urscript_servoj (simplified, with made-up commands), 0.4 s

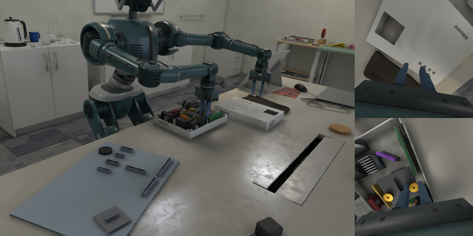R joints 78 -2 -88 78 -103 90 2, 427 92 80, 1 0 -100, 98 -21 1, 22. L joints 86 66 -90 73 89 -86 -60, 495 485 117, 0 0 -100, -92 -38 0, 30. Torso joints 333. Base. Camera 1099 -959 578, -57 72 -40, 76 64 7
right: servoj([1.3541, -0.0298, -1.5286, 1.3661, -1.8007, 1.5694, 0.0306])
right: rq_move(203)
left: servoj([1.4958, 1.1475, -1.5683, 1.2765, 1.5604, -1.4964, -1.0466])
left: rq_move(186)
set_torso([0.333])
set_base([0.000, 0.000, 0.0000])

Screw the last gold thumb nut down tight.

right: servoj([1.3421, -0.0321, -1.5136, 1.3640, -1.8156, 1.5842, 0.3213])
right: rq_move(227)
